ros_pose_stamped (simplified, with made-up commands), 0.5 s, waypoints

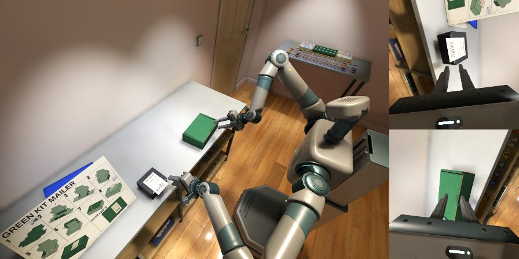R 613 -42 981, 76 1 -65, -65 -1 -76, 40. L 643 442 960, 80 -8 -59, 59 -5 81, 30. Base. Camera 339 799 1845, 32 -60 -73, -86 -51 4
right_pose: {position: {x: 0.6129, y: -0.0418, z: 0.9811}, orientation: {x: -0.648, y: 0.635, z: -0.297, w: 0.299}}
right_gripper: {position: 0.0395}
left_pose: {position: {x: 0.6428, y: 0.4422, z: 0.9600}, orientation: {x: 0.660, y: 0.600, z: 0.302, w: 0.337}}
left_gripper: {position: 0.0302}
base: {forward: 0.0000, left: 0.0000, turn_left: 0.000}

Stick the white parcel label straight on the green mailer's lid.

right_pose: {position: {x: 0.6131, y: -0.0418, z: 0.9809}, orientation: {x: -0.647, y: 0.636, z: -0.296, w: 0.299}}
left_pose: {position: {x: 0.6453, y: 0.5009, z: 0.9408}, orientation: {x: 0.658, y: 0.594, z: 0.311, w: 0.343}}
left_gripper: {position: 0.0332}
base: {forward: 0.0000, left: 0.0001, turn_left: 0.000}
